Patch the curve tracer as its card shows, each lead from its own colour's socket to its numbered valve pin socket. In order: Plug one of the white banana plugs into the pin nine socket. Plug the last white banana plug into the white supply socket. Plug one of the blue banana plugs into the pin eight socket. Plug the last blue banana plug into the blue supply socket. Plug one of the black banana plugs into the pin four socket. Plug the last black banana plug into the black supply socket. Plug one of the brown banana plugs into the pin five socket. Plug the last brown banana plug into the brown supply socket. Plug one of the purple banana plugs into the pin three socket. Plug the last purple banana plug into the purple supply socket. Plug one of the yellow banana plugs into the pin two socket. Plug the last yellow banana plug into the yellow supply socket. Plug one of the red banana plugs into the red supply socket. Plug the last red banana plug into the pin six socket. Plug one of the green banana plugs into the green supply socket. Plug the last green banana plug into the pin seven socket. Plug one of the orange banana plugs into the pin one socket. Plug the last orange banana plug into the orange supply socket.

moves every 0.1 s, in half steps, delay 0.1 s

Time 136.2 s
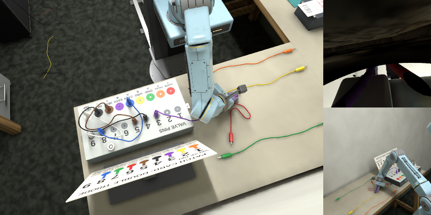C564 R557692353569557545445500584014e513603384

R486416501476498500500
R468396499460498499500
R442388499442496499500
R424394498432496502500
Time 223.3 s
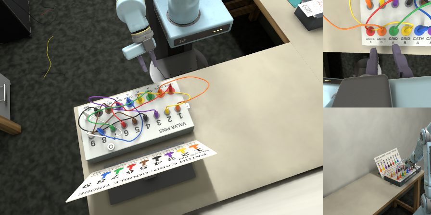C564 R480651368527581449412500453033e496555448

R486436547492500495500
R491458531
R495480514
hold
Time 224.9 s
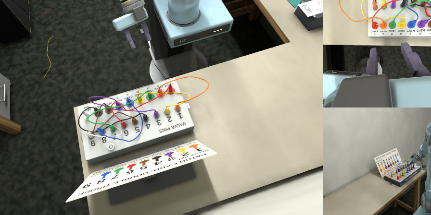C564 R477636379530577444412500453045e503552462

hold
hold
hold
hold
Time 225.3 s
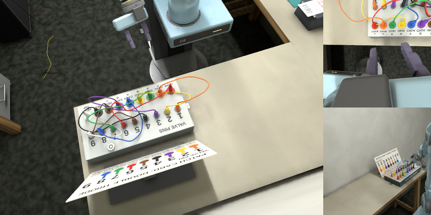C564 R477636379530577444412500453045e503552462

done
